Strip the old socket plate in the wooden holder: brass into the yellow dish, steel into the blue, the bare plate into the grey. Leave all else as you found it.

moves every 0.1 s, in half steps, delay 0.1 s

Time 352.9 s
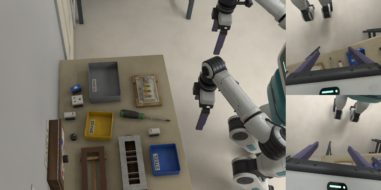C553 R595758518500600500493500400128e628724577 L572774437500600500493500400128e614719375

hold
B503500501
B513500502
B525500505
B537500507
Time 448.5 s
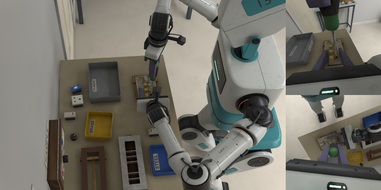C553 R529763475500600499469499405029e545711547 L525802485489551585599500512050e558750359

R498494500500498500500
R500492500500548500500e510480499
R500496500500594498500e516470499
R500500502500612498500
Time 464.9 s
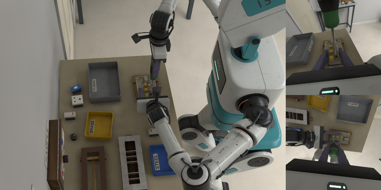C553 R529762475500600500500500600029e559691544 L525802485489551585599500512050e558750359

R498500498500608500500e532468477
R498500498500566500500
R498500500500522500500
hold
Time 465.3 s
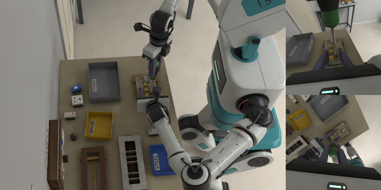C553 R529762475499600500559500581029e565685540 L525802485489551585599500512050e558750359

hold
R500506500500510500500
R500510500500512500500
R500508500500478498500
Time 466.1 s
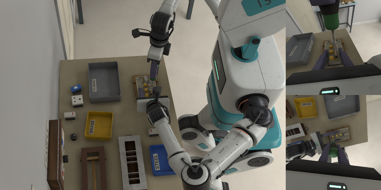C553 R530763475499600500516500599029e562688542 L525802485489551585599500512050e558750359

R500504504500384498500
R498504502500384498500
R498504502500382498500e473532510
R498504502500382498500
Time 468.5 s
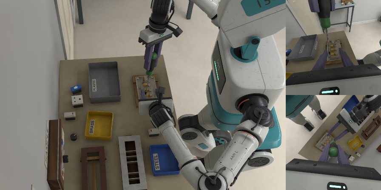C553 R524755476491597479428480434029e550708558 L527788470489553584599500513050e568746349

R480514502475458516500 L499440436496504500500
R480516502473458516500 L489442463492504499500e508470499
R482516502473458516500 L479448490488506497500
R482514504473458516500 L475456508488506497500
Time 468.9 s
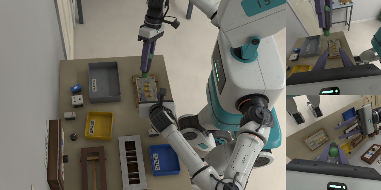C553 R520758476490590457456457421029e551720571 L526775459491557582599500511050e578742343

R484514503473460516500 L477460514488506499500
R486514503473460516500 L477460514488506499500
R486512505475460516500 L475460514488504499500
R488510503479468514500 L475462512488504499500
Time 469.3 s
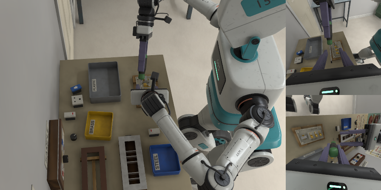C553 R516761477497577437487437424029e553735580 L520765461496565576600500506050e569735350

R492508501485478511500 L477466514490506499500
R496504502492488505500 L482484525492504499500
L487506533494502501500
L493524536
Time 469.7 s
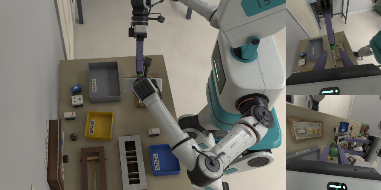C553 R515763478502570429502429430029e554742583 L516760466499570571600499502050e561729358

L497532536
L499534534
L500530528500500500460
L501518516500500500460
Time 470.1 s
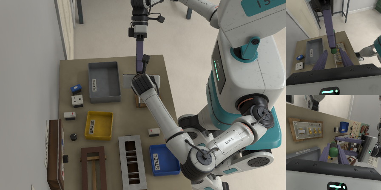C553 R515763478502571429502429429029e554742583 L515767474499571571600499502050e556730363

L500504504500498500460
L500500500
L500500500500500500460
hold
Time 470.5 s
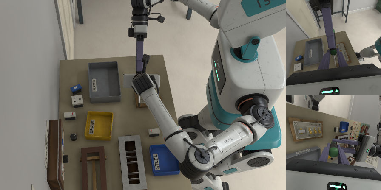C553 R515763478501571429502429429029e554742583 L515768475499571571600499503027e555731364

R502500500500498500500
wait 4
R502500498500498500527
hold
hold
R500500500
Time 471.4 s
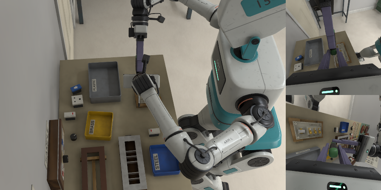C553 R515763477502571429502429429048e554742583 L515769475498571571600499503026e555731364

hold
hold
R499490508e505492506
R500476524e511482511
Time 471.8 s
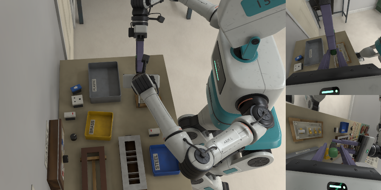C553 R515762478502571429503429429056e554742583 L515769475499571571600499503026e555731364

R498460542e515486515
R497446556e519486518
R499444556e521480518 L498502496498494498500
R500456544 L499508490493484493500
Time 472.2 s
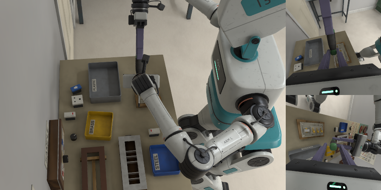C553 R514753488502571429502429430056e557739586 L515769475499571570600499503026e555730364

R500472526 L499516484489472489500e512468497
R499488510 L500524478483462487500
L502528474479456484500
L502528474479454482500
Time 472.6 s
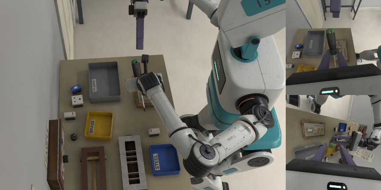C553 R514747493502571429503429429056e559736587 L515773471489578561596492527026e558725363

L502528472479454482500
L503528470479454482500
L503528470479454482500
L504526472479454482500
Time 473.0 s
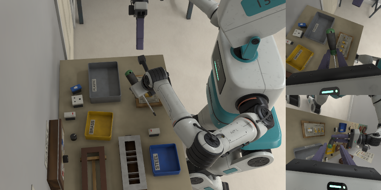C553 R514747492502571429502429429056e559736587 L515779464482589543578486561026e559716367

L504526470479454482500
L506526470479454482500e495466540
L508528473479454482500e493468542
L508528473479454482500e490476543
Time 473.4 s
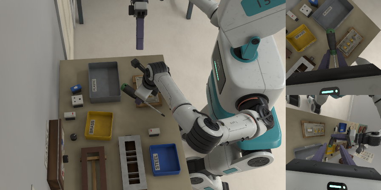C553 R514747492502571429502429429056e559736587 L517786458484596522550489586026e558708374

L508536471479456482500
L510544473481456484500
L508552479485466487500
L503558490493482493500
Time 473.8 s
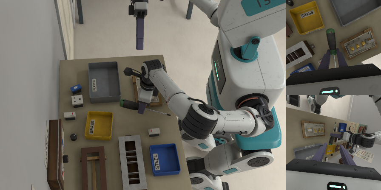C553 R514748493502571429502429429056e559736587 L519794452492600503517498598026e555705384

L500556496
L500548500500500500500
L500532500
L500514500
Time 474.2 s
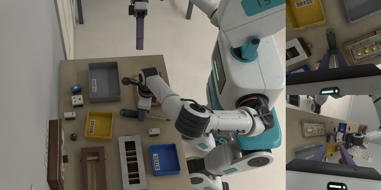C553 R514747492502571429502429429056e559736587 L519806451495600501512500599026e551710387

hold
hold
hold
R505520508499512484494 L500500500500500500516
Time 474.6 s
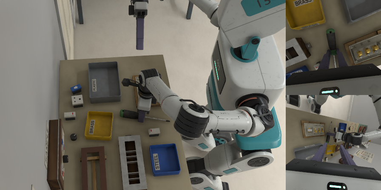C553 R514748492502571429502429429056e559736587 L519807451494600501513500599026e550710387

R508542519497526466500 L500496500
R512560525496536450500 L500474500
R516572529495544437504 L502446502500502500512
R517578532496546433500 L502420504500506500500
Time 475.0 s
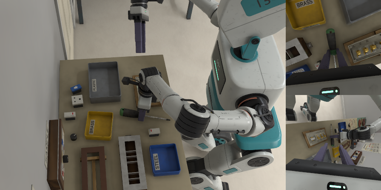C553 R516758497507568427466433434050e563740591 L519803451494600501513500599026e551709387

R515578533496548433500 L503412510498518500500e520466502
R515578531496548433500 L504440526496546500500e505482516
R515578531496548433500 L504476543496574498500e486506529
R514582525496548433500 L504498549496586498500
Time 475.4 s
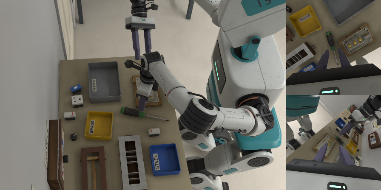C553 R520775504512560421417462459050e572747598 L520788455494600501538501593038e554704387

R515582513497544438500 L504502549496588500500
R514576477498530458500 L506504549496588500500
R513568443500516480500 L506504551496588500500
R509558445501506492500e479512488 L504504549496588500500
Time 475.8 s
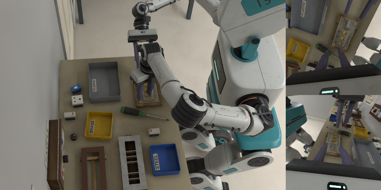C553 R523793502511553416401498485050e578753601 L521788466496600501588503548038e549709395

R505548468 L504504549496588498500
R501538488 L504504549498588498500e484518543
R500532496 L504504549498588500500
R500518500 L506502551500588500500
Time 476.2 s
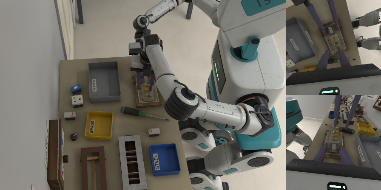C553 R524802496511552416401500487050e575755599 L522789477498600500598502482038e545713404

L504504550500588498500
L502504548498588498500
L504504549498588500500
L504504549500586500500
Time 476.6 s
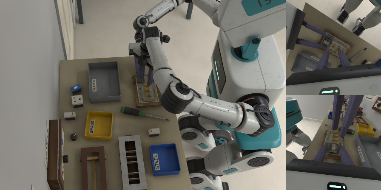C553 R524802496511551415401500487050e575756599 L523789488499600500565501424038e542719414

L504506547500582498500
L501518534498562500500
L500526522498538500500
L499520510500518500500
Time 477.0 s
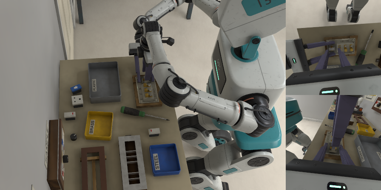C553 R524802496511551415401500487050e575756599 L524792497500600499517499401038e541724424

hold
hold
hold
L498512502
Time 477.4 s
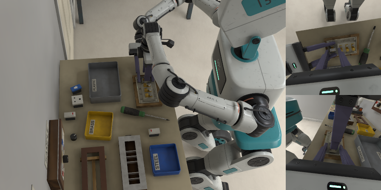C553 R524802496511551415401500487050e575756599 L524794498500600500512500401038e541725425

L498526502
L498532504
L498528504
L496516502
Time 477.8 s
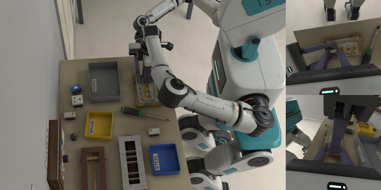C553 R524802496511551415401500487050e575756599 L524799498500600500512500401038e541728425

L498506500
hold
L500500500500500498462
hold
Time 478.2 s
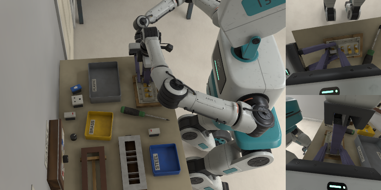C553 R524802496511551415401500487050e575756599 L523800498500600500512500401038e540729426

hold
hold
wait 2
L498500500
L498490500
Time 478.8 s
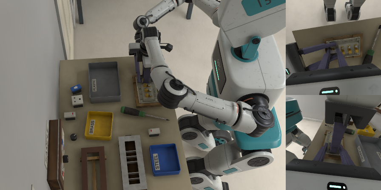C553 R524802496511551415401500487050e575756599 L523800498500600500512500401027e540729426

L498478500e506478499
R502518502 L498464500e508472499
L500462500500500500500e506480499
L500476500e502492498
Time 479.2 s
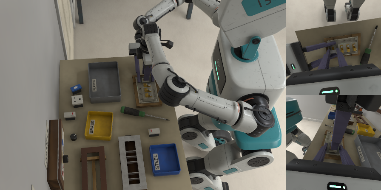C553 R524802496511551415401500487050e575756599 L523795498500600500512500401027e541725426

hold
hold
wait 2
L498500500
L501494490
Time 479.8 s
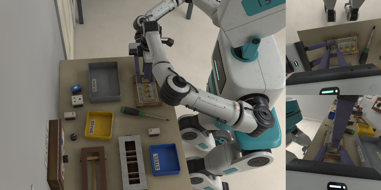C553 R524802496511551415401500487050e575756599 L523793498500600500512500401027e542724426

L507486468500500498500
L513484443500500496500
L517488419501500494500
L520492403501500494500
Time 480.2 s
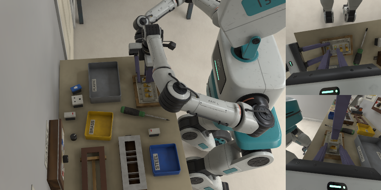C553 R524802496511551415401500487050e575756599 L526790489501600501512500401027e541723418

L522498400501500494500
L522500400499500494500e514500405
L522502400499502492500e522500406
L522500400499502492500
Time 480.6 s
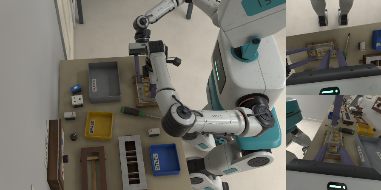C553 R524802496511551415401500487050e575756599 L531789467505600501512501401027e543722395

L520502399499500494500
L522502400499500494500
L523502398499500492500
L522500400499500492500e553512416
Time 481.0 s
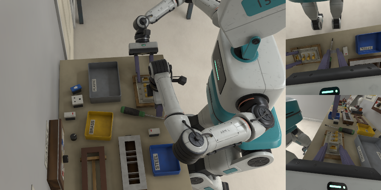C553 R524802496511551415401500487050e575756599 L536789444509600502512501401027e550725374

L522500400499502494500e559512423
L522500400499502494500e564518425
L522502400499500494500e568522431
L520504401499500494500e572524436
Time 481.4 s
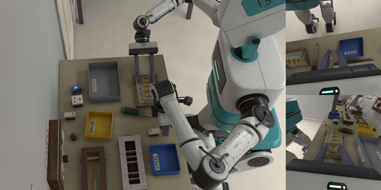C553 R524802496511551415401500487050e575756599 L542789422513599502511501401027e564728355

L520508403499500494500e571524446
L517526421499500494500e560524459
L510552453
L504562478498502498500
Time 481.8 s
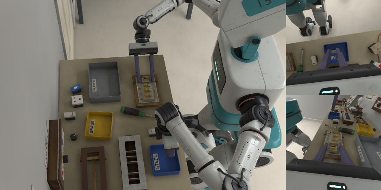C553 R524802496511551415401500487050e575756599 L546793404516599503512501401027e579734343

L499558492
L498540498
hold
L498502502
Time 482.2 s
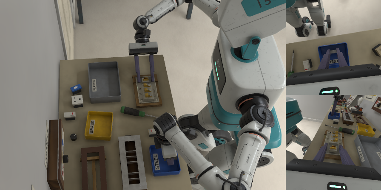C553 R524802496511551415401500487050e575756599 L546804402517598502511500401027e581738342

L498500502
hold
L500500500500500500515
L500500500500500500508
hold
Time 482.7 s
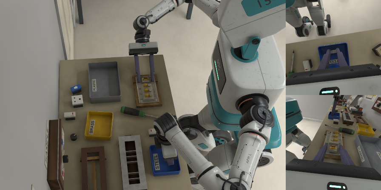C553 R524802496511551415401500487050e575756599 L546804402517599502511500401027e581739342

hold
L498502500
hold
L496488500
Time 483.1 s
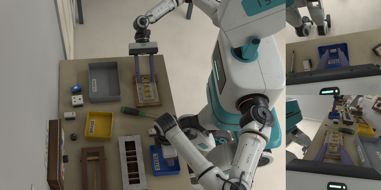C553 R524802496511551415401500487050e575756599 L546804402517599502511500401035e582739342

L494466499
L493448513500500500483
L491442537500500502500
L485456563e451466532
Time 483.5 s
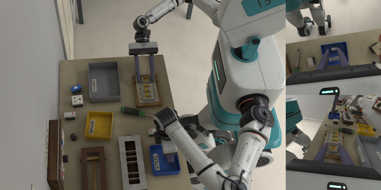C553 R524802495511551415401500487050e575756599 L545795404516599502511501401035e580737342

L481480583500498504500
L480496597499498506500
L480500601499500506500
L480500601501500506500e436476571
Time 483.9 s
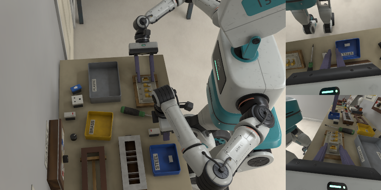C553 R524802495511551415401500487050e575756599 L541791423513599501511500401018e567730352

L480500599501500506500
L478500598501498506500
L478500598502498504500
L480500599499500506500
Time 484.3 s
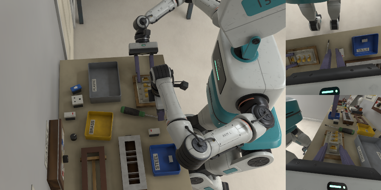C553 R524802495511551415401500487050e575756599 L537791445509600501512500401018e552726370

L478500600499500506500e464482591
L478500600501500506500
L478498598501500508500
L478500598501500508500
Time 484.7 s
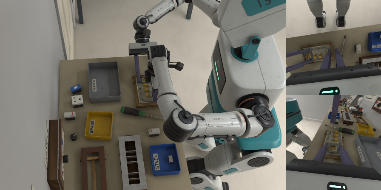C553 R524802495511551415401500487050e575756599 L532790467505600500512499401018e544723391

L478500598501498506500
L481512583502500504500
L485532555502500504500
L490544529
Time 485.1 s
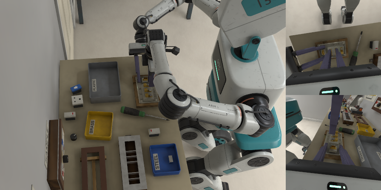C553 R524802496511551415401500487050e575756599 L528792487501600500512500401018e541723411

L495542510
L498528502
L498514500
L498504500
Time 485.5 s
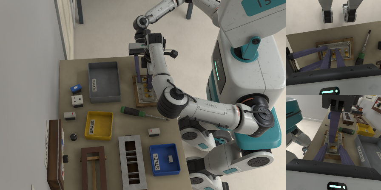C553 R524802496511551415401500487050e575756599 L528800489500600500513500401018e540727415

hold
L500500500500500500490
hold
hold
hold
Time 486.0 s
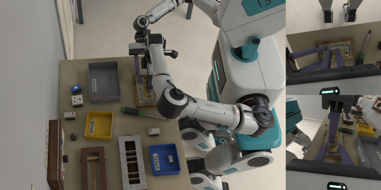C553 R524802496511551415401500487050e575756599 L528800489500600500513500401018e540727415

L498500500500500500497
hold
L498494500
L498480500
